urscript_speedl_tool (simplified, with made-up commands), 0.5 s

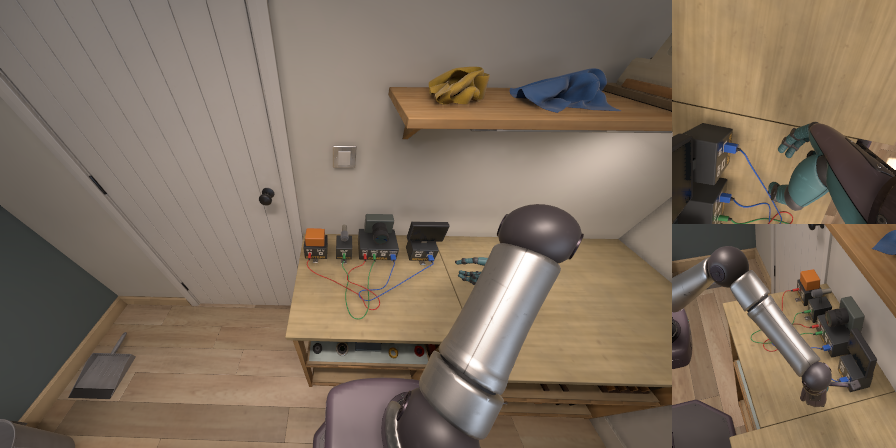R 453 672 481, -77 48 42, 43 88 -22, 44, tips 15 18 124, 23 76 125, 7 77 125, -10 41 66, -22 39 60. Base. Camera 801, 0 68 73, 100 0 0

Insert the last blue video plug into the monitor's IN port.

speedl(in_tool([-0.003, 0.006, -0.002, 0.00, 0.01, -0.01]), a=5)
rq_move(136)
set_thumb([0.000, 0.000, 0.000])
set_index([0.000, 0.000, 0.000])
set_middle([0.000, 0.000, 0.000])
set_ring([0.000, 0.000, 0.000])
set_little([0.000, 0.000, 0.000])
set_base([0.000, 0.000, 0.000])
